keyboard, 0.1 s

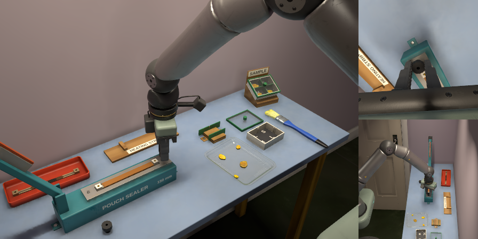R -33 604 697, -1 100 0, 19 0 -98, 22. Camera 685, 1 58 81, 100 -1 0

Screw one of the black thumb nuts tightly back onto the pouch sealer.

> e9 x11
